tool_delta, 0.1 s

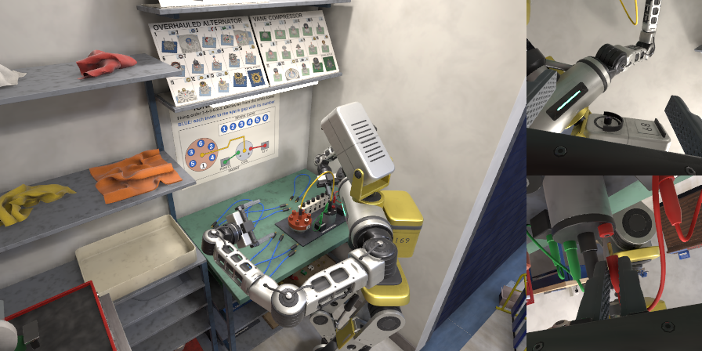R 336 923 1314, 20 53 -82, 98 -4 21, 11. L -5 699 874, 72 13 68, -39 -74 55, 110. Base. Camera 1043, 0 52 86, 100 1 0

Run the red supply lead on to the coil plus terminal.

R500500499500500500489 L500500500 B500500500
